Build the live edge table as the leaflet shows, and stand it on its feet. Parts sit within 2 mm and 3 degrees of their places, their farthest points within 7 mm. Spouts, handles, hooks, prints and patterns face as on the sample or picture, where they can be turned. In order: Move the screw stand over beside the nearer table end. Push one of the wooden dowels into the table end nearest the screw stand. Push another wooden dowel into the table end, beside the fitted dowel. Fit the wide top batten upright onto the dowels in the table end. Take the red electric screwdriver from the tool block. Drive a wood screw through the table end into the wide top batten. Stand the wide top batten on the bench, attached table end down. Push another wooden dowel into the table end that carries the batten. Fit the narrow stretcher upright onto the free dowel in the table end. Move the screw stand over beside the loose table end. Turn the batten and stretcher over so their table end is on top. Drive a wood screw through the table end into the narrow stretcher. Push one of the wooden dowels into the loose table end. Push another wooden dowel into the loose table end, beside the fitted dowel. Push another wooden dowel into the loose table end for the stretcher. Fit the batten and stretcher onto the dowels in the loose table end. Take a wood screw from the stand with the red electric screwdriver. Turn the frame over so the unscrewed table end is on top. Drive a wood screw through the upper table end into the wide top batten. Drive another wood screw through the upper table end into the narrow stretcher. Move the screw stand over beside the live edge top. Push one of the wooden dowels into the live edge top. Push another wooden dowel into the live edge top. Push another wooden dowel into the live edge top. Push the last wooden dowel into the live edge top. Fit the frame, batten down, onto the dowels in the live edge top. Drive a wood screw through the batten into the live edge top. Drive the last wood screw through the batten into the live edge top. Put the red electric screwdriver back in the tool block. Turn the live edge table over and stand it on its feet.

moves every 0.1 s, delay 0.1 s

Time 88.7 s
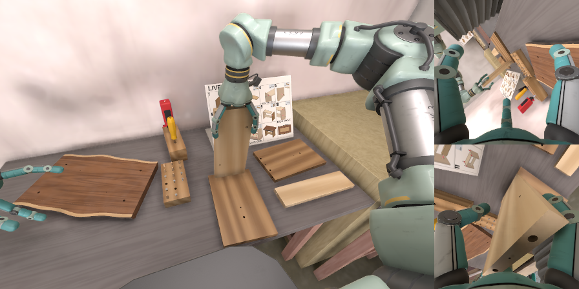C541 R509580363498600505520506402132t500436646i568540647m432540647e574522329 L391595304586550503450587498142t500582647i571459646m429459647e360579236 E483541

Rt500487501
R501499499t500492500m499500500
hold
hold
R501498499m502499500 L503492496
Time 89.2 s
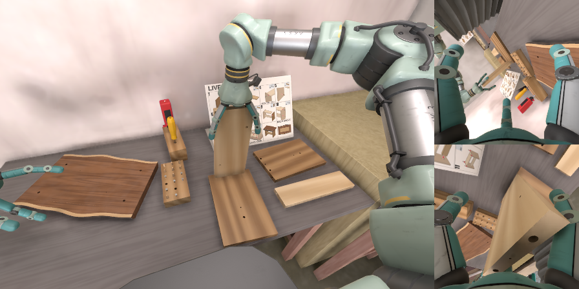C541 R509580363498600505520506402142t500424646i571541646m429541646e574522329 L391595304586550503450587498142t500582647i571459646m429459647e360579236 E483541

R501497499i498498500m503498500 L504485492
R501496498i496497500m505497500 L505472486
R502494497i495497500 L507460480
R502492496 L509448475
R502489496 L510441472
